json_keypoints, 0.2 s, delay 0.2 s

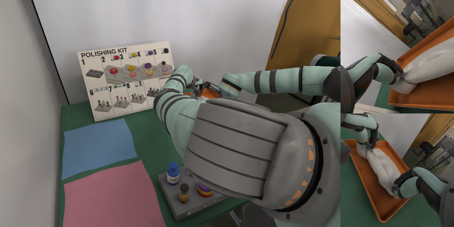R 588 146 56, 5 31 -95, 81 -57 -14, 0, tips 14 37 102, 18 49 105, 3 48 104. L 733 222 58, 26 -9 -96, -78 56 -27, 0, tips 13 -38 102, 20 -47 105, 4 -48 104. Base. Camera -107 303 532, 81 5 -58, 6 -100 0
{"right": {"points": [581.8, 108.9, 170.1, 580.2, 151.8, 57.6, 596.4, 140.4, 54.8], "thumb": [14.3, 37.3, 101.7], "index": [17.6, 49.4, 105.3], "middle": [3.2, 47.9, 104.0]}, "left": {"points": [701.0, 233.4, 173.4, 724.9, 227.7, 55.5, 740.5, 216.4, 60.9], "thumb": [13.1, -37.9, 102.4], "index": [19.9, -46.7, 105.3], "middle": [4.0, -48.1, 104.3]}, "base": [0.0, 0.0, 0.000]}

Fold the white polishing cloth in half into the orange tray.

{"right": {"points": [573.3, 113.7, 150.3, 573.7, 164.1, 41.0, 590.1, 153.1, 37.8], "thumb": [14.5, 47.8, 97.2], "index": [17.0, 36.8, 99.8], "middle": [3.4, 44.2, 102.2]}, "left": {"points": [699.9, 241.8, 158.4, 718.2, 240.7, 39.4, 734.0, 229.1, 43.6], "thumb": [14.7, -51.3, 96.3], "index": [17.0, -33.5, 99.4], "middle": [4.1, -44.3, 102.5]}}
